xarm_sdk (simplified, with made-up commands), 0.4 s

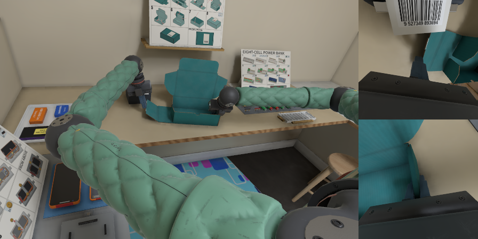R 782 -317 26, 53 -28 -80, -48 -88 0, 9. L 943 17 51, -13 -24 -96, -45 -85 27, 0. Base. Camera 122 426 600, 66 -51 -56, -54 -83 13
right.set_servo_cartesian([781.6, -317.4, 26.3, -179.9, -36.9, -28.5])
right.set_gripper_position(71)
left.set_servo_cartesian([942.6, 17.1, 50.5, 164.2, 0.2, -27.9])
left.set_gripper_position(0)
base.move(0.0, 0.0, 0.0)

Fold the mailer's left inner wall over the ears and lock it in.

right.set_servo_cartesian([781.4, -318.4, 19.3, -180.0, -38.9, -28.4])
right.set_gripper_position(56)
left.set_servo_cartesian([923.2, -20.4, 64.3, 153.1, 0.1, -27.9])
left.set_gripper_position(4)
